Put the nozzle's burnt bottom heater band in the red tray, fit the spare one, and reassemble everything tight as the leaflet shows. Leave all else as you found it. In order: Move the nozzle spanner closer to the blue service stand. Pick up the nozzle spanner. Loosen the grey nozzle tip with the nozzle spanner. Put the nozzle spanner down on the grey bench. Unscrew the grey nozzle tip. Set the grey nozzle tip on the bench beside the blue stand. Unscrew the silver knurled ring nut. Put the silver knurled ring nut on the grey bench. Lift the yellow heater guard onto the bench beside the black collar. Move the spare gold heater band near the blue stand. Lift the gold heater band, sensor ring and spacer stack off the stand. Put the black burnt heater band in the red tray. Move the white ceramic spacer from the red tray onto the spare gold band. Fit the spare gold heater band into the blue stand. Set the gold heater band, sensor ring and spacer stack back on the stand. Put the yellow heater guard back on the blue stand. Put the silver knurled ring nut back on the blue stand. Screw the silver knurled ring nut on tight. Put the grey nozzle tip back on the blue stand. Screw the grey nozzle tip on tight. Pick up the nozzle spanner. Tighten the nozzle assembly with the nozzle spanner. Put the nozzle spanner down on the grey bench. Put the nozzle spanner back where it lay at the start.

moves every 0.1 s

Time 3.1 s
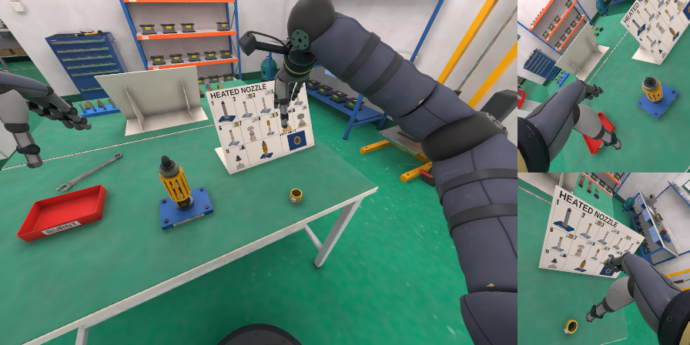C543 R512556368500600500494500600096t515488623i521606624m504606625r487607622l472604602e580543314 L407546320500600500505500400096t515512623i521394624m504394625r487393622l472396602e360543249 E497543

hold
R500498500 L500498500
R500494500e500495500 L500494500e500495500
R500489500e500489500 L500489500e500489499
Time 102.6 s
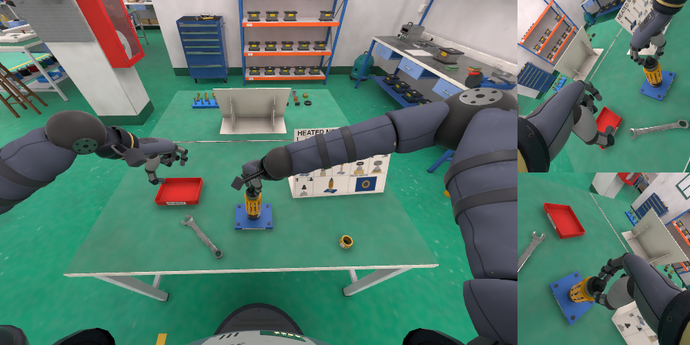C548 R492622341500600500455500589030t515524624i523569625m506569625r490540566l478539559e578541312 L437595334500600500450500413038t515490614i515417615m507456574r490460566l479461560e364570264 E500548

R499499500500554500500e463510512
R499500500500555500500e455509511
R499500500500555499500
R500501499500555499500e452513506
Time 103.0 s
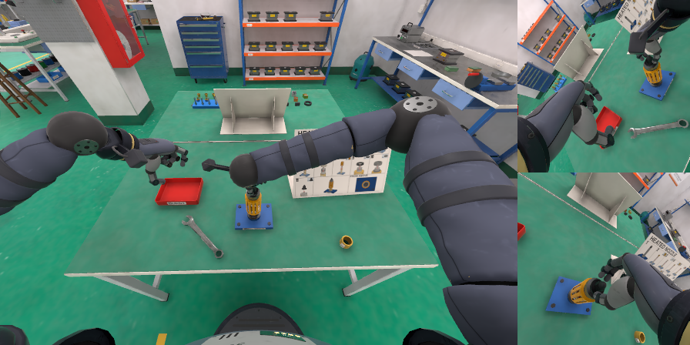C548 R492622342499600501533500594030t515524624i523569625m506569625r490540566l478539559e563546316 L437596334500600500451500413038t515490614i515417615m507456574r490460566l479461560e365570264 E500548

R500501499500556499500
R500500499499554499500e458518501
R499500498499537499500
R499501498499516500500
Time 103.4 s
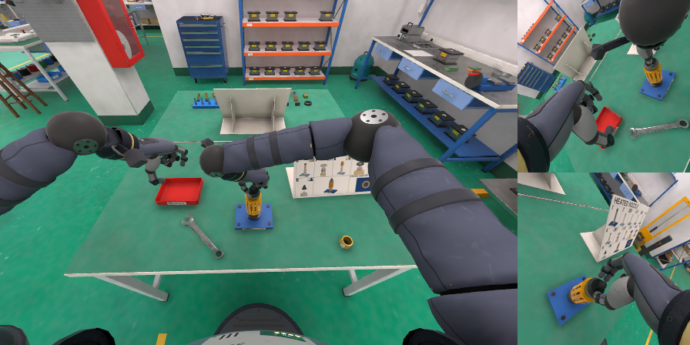C548 R492622341500600501582499557030t515524624i523569625m506569625r490540566l478539559e547552317 L437596334500600500451500413038t515490614i515417615m507456574r490460566l479461560e365570264 E500548

R501501499
Rt500503500i500498500m500498500
Rt500505500i500496500m500496500
Rt500505500i500496500m500496500
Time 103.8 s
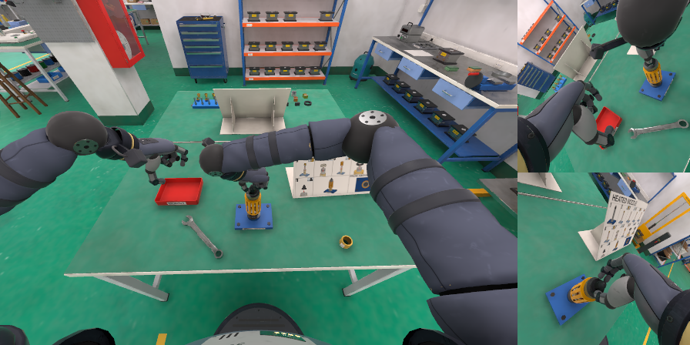C548 R492622341500600500583500556024t515528624i523567625m506566625r490540566l478539559e546552317 L437596334500600500450500413038t515490614i515417615m507456574r490460566l479461560e365570264 E500548

Rt500505500i500496500m500496500
Rt500504500i500496500m500496500
Rt499504500i500496500m500496500
Rt500499500i500495500m500496500
Ri500497500m500495500
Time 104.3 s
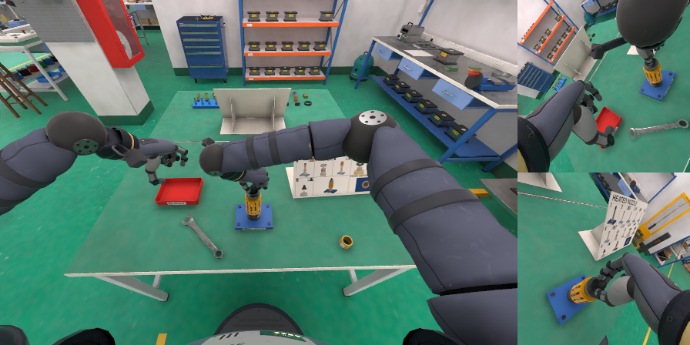C548 R492622341500600500583500556016t515530625i524561626m506561625r490540566l478539559e547552317 L437596334500600500450500413038t515490614i515417615m507456574r490460566l479461560e365570264 E500548

Rt500508498i500498499m500498499
Rt501517495i499495498m500496497r500500497l501500498
R499500499500498500500t501519494i499494498m500495497
R500500500500482500500t501515495i499494498r500500497l501501497
R501499501500461500500i499493498r500500497e525483500
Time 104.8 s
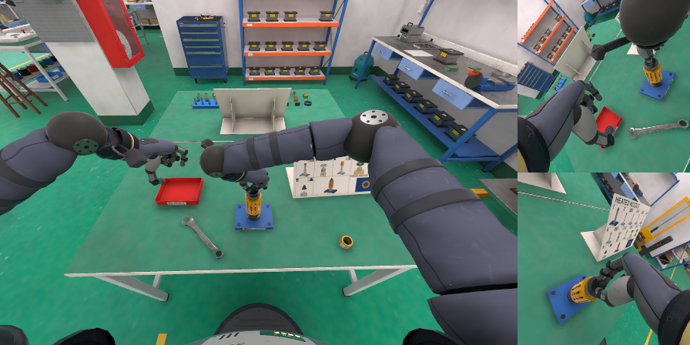C548 R492622341500600500577500564013t516533624i524561625m506561625r490540563l479540557e549552317 L437596334500600500451500413038t515490614i515417615m507456574r490460566l479461560e365570264 E500548

R501499501501448500500m500493498l501500498
R501499501500445500500t500516495m500493497r500500497l500500498
R501499501500445500500t500518494i498493497m500492496l500500498e546486494
R501499501500445500500t499519493i498493497m499491496r500501497l500500498
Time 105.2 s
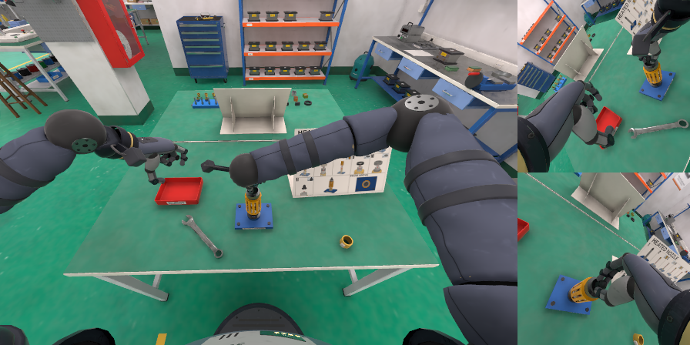C548 R491621341500600500510500600012t518533624i524559625m506560625r490540560l479540554e565544316 L437595334500600500450500413038t515490614i515417615m507456574r490460566l479461560e365570265 E500548

R501499500500444501500t498519493r500501497l500501498e546489488
R501499500500445501500i499493498l500501498 Le499499499
R501499501500453501500
R500500501500463501500t497518494r500501499l500501499
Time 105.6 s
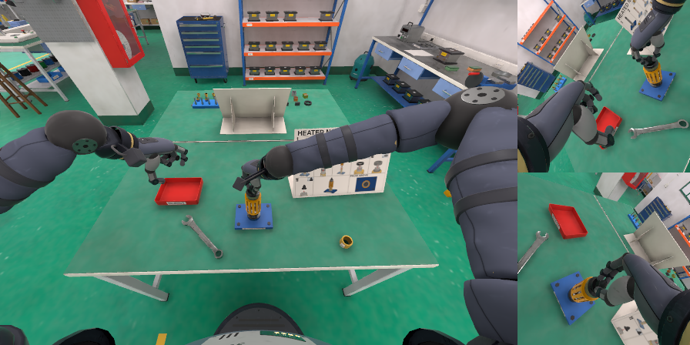C548 R491622341500600500437500578011t518534624i523560625m505560625r490541557l478541552e580540311 L437595334500600500451500413038t515490614i515417615m507456574r490460566l479461560e364570264 E500548

R500500500500469501500e499477495
R501500500500472500500
R500499501500475500500t496514495i499494498m501492497r500501499e494485498
R500499502500477500500t496512496i499495498m501493497e506512501
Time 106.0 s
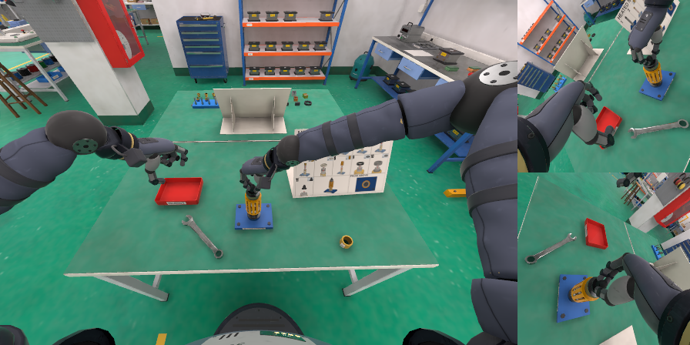C548 R492621341500600500411500546011t517534624i523560625m506561625r490542556l478542551e579531310 L437595334500600500451500413038t515490614i515417615m507456574r490460566l479461560e365570265 E500548

R500499502500478501500t495512496m500494497r499502499e517534502
R500500501500478501500t496515495m500493497e517543502
R500500501500477500500t496518493i499494498m500492496e513546501
R499499501500470500500t497519493m500491496e505554501 Le500500500
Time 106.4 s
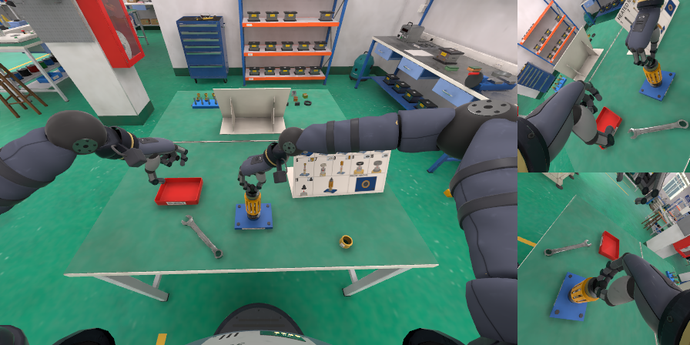C548 R491621341500600500401500515012t517534624i523559625m507561625r490543556l478542551e584547311 L437595334500600500450500413038t515490614i515417615m507456574r490460566l479461560e364570265 E500548

R499499501500461500500e493553503
R500500501500454500500
R500500501500449500500
R499499501500446500500
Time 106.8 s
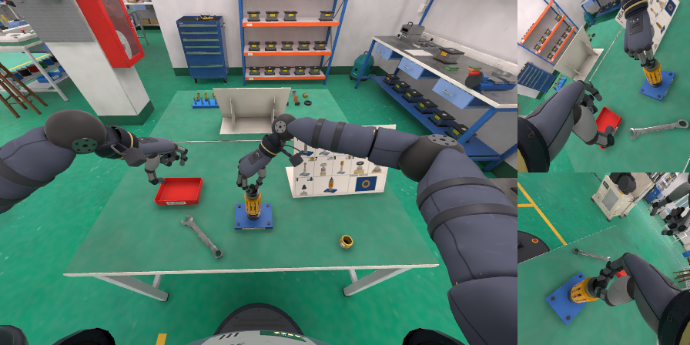C548 R492621341500600500412500453011t517534624i523559625m507561625r489543556l478542551e576563313 L437595334500600500451500413038t515490614i515417615m507456574r490460566l479461560e364570265 E500548

R499499500499444500500e444503511
R499500500499444499500t496518493
R499500500500444499500
R499499499500444499500e443493500
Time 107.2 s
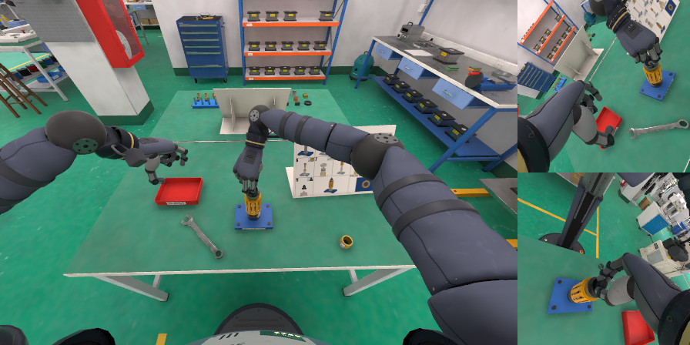C548 R492621342499600500473499404011t517534624i523560625m507561625r489543556l478542551e553564316 L437595334500600500451500413038t515490614i515417615m507456574r490460566l479461560e365570264 E500548

R499499499500444499500
R499499499500454498500t498510497i500497499m500495498
R499499498500475498500t500501500i500499500m500499500
Rt500499500i500501500m500501500
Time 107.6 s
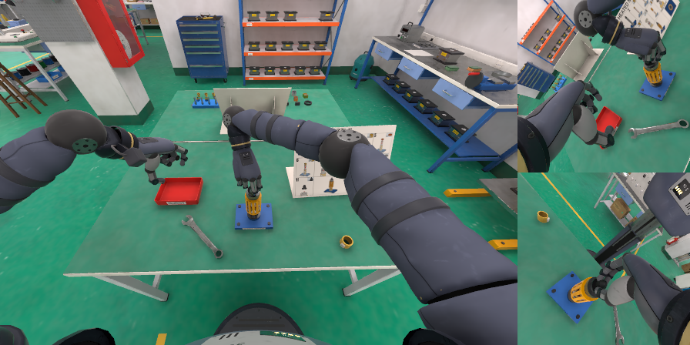C548 R492621342500600499534500406013t517533624i524560625m507561625r489543556l478542551e538562315 L437595334500600500451500413038t515490614i515417615m507456574r490460566l479461560e365570264 E500548

Rt499498500i499503500m500503500
Rt499497500i500504500m500504500
Rt498493500i500507500m500507500r500499502l500499501
Rt498493499m500505500r500498504l501498503
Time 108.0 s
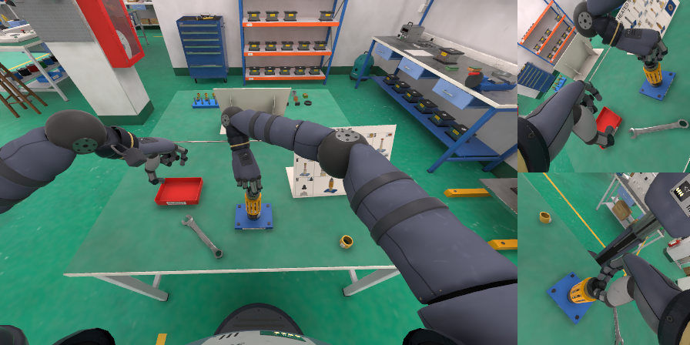C548 R491621341500600499535499406022t517529625i524565625m507566625r490543556l478542551e538562315 L437595334500600500450500413038t515490614i515417615m507456574r490460566l479461560e365570265 E500548

R501500500r501496505l501498506
Rt499498500i500502500r500499506l500500504
Rr500500504l500500502
Rr500501503l500500502
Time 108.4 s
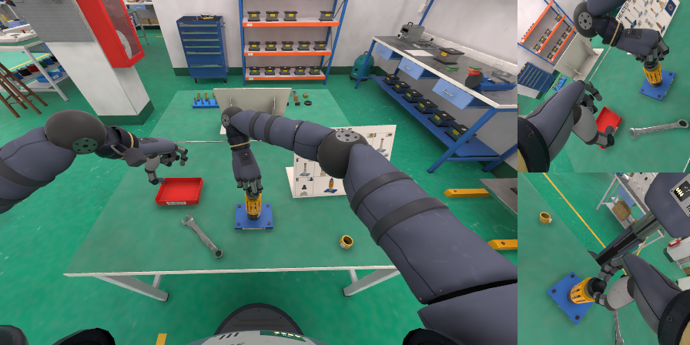C548 R491621341500600499535499406030t515524624i524569625m507569625r490541563l478540557e538562315 L437595334500600500451500413038t515490614i515417615m507456574r490460566l479461560e365570265 E500548

Rr500500502
Rr500500502
Rl501500501
Rr500500501
R500500500500510500500
R500500500500532500500l500499501e523502502
